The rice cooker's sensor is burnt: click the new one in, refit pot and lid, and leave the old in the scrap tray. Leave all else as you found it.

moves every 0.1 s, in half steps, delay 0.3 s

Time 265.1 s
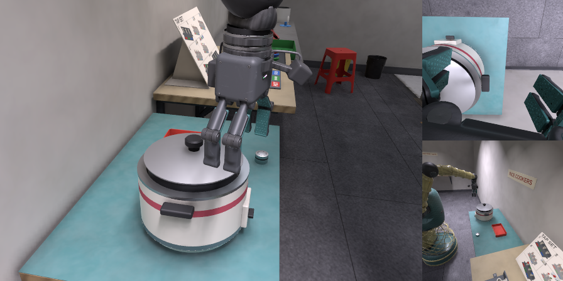C528 R514563357500600500457500410112e618477411

hold
R504490515506498498500
R510476535514498495500
R517460558521496491500
R523448576529494488500e522484486
R525442587533492487500e522484483
R523442588535492486500e522484480
R523442586535494486500e520484477
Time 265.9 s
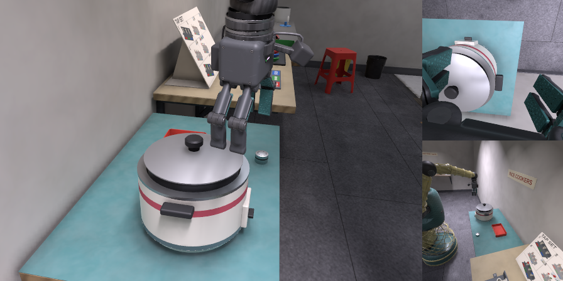C528 R517557366505599512459513410112e621475409

R524444583532494485500e521486478
R520452571527494489500e516488482
R514466550521496491500e512492486
R506480528514498495500
R502492509
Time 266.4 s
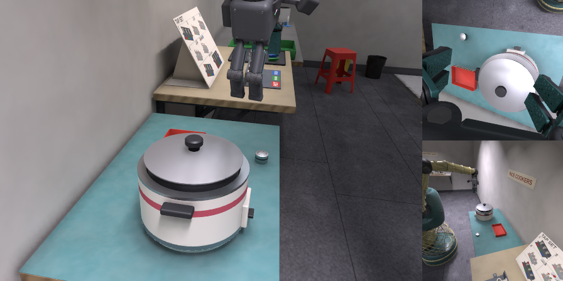C528 R523542389514590540469543415112e627471405

R501498502
hold
hold
R488510501496498501500
R470524503487496503500
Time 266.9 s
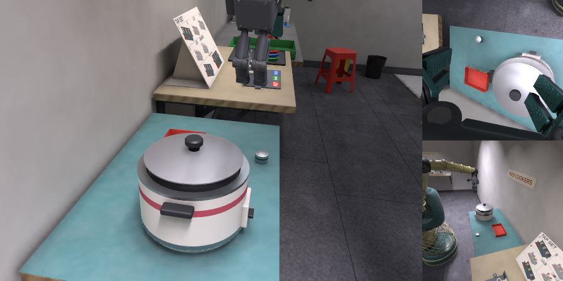C528 R525538395516586547471550418112e629470403

R451540508476492506500
R436552509471490508500e462538568
R433556509466490509500e456546574
R431560508465490510500e456552574
R431558508466490511500e458556570
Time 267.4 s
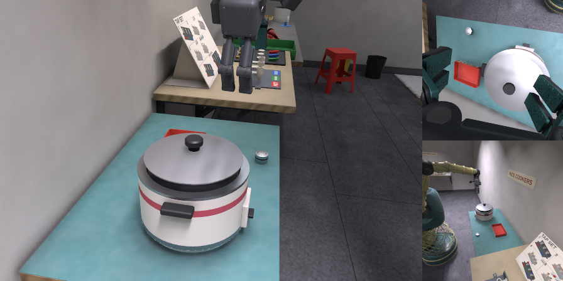C528 R517544396512592537474539412112e625473408

R433554509467490510500e460558566
R444544506472492509500
R458532505479494506500
R477518503488496504500
hold
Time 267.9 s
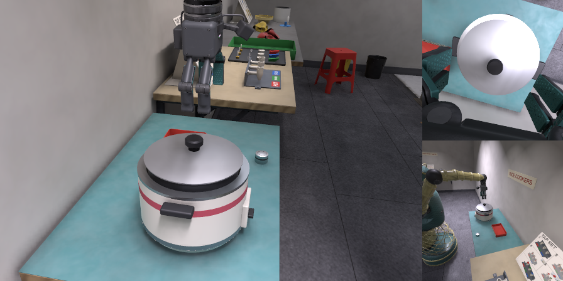C528 R499559398503600508480508402112e612487426

hold
hold
hold
R504520499500500500460
R509542498500500500460
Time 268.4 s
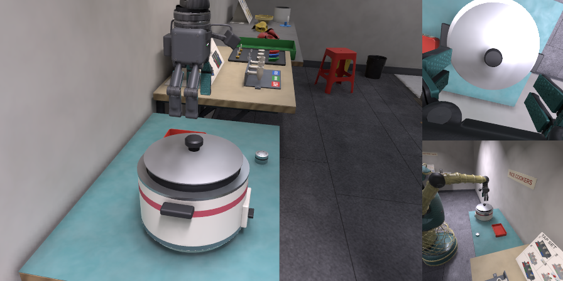C528 R494563398500600500482500402112e609493432

R506560501500500500460
R503566500500500500467e491516517
R502556499
R500540500
R500528497
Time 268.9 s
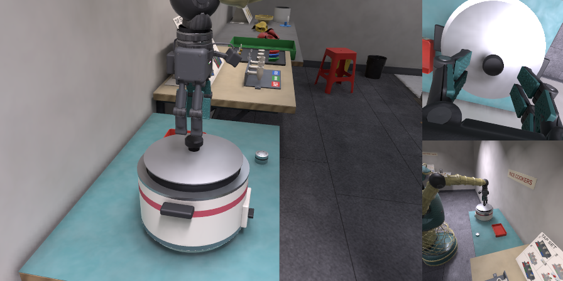C528 R495573399500600500482500402066e609494433

R500520497
R500512500
R500504500
hold
R500500500500500500460
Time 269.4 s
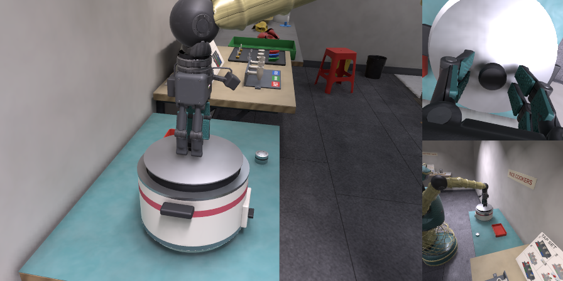C528 R495582398500600500482500402063e606496435

R500500500500500500460
R500500500500500500460
R502500499500500500460
R502500499500500500490
R500500500500500500490
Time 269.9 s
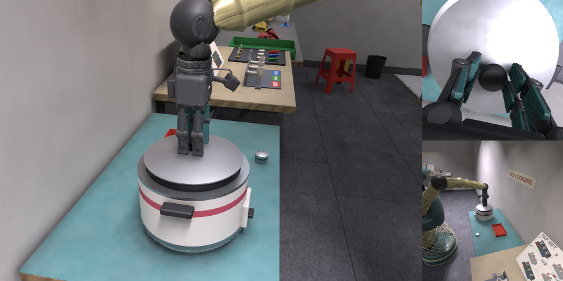C528 R495583398500600500482500402035e606497435

R500500500500500500490
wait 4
R500474500
R502450506e514492502
R508448524
R516466546
R524484573
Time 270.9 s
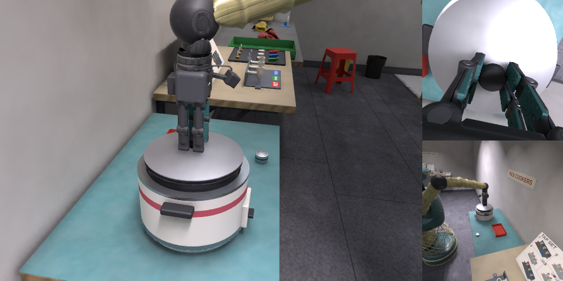C528 R495579399500600500482500402035e607496435

R530494591e543508552
R533498598e544514557
R533502601e545514551
R533500598e544514547
R533498598e543514545
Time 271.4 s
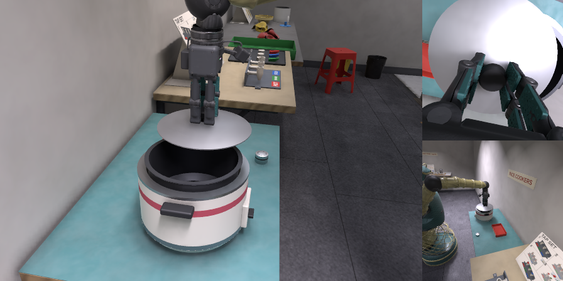C528 R501573416500600500482500402035e616496443

R533500601e542516544
R533506601e540518542
R531518595e535522541
R530530591e532524541
R530542588e528528539
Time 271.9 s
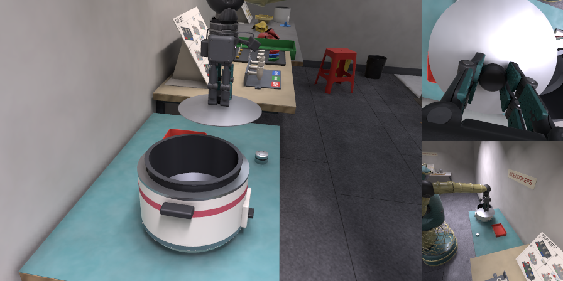C528 R510573444500600500482500402035e628500457

R529548586e527532538
R528552585e524534537
R528550585e524534537
R529550586e523534536
R529552586e521534534
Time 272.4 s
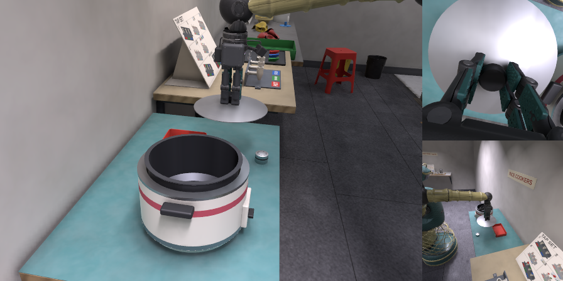C528 R518584470500600500482500402035e637507468

R528552585e519536531
R529552584e518536529
R528554582e515536529
R526558579e511538527
R521568560e506538524
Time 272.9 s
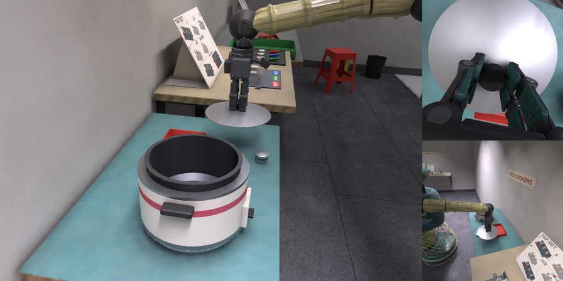C528 R526599494500600500483500402035e643517478

R515576539e500536520
R506568518e494528515
R502556503
R500536497
R500522497
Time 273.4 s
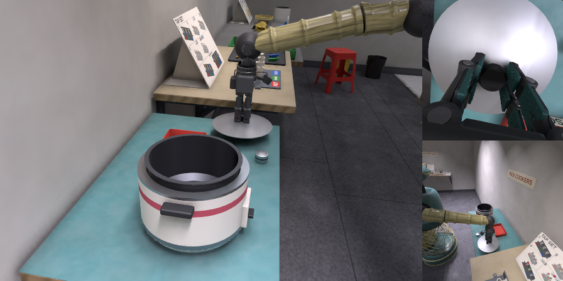C528 R531618510500600500482500402034e645528485

R499512498
R499508498
hold
hold
R502504499500500500529
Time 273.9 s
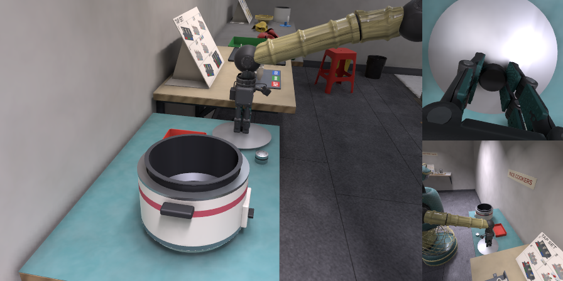C528 R531625510500600500482500402034e644531486

R502502499
hold
R499492498
R499468498
R498442497500500500460e508482494
R495420484498500501460e510476490
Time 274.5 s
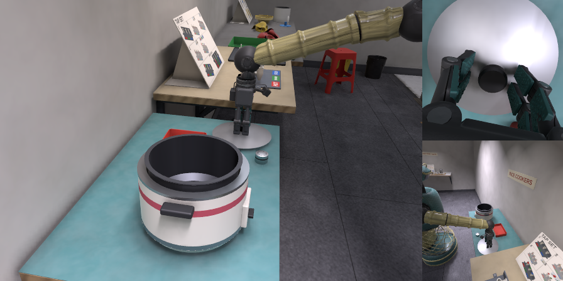C528 R532626511500600500482500402064e644531486

R490412467496500501460e506470485
R477424442490500500473e495474484
R467442419484500502500e486482485
R463456407481500502500e483488488
R464460404482500503500e481490489
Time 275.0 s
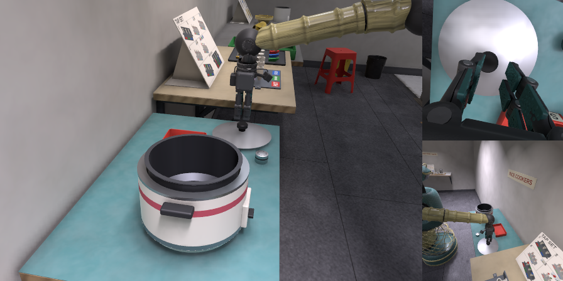C528 R530610507499600498482498402024e646526484

R462462403482500503500e480490488
R462460403481500502500e477492487
R462460403480500503500
R464462404481500505500
R462462403481500505500
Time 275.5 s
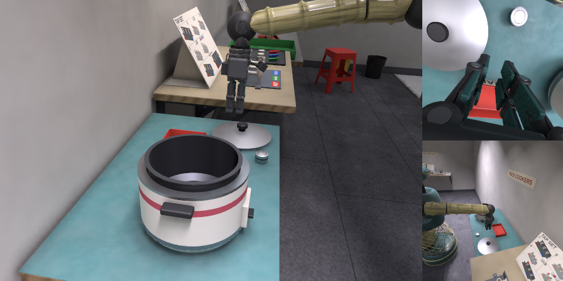C528 R521597483497599483483483403021e641522480

R461460401481500502500e472496486
R461464401481500502500e470500488
R462468403481500505500e472500486
R465472406481500505500e473502488
R466478410482500503500e473502488
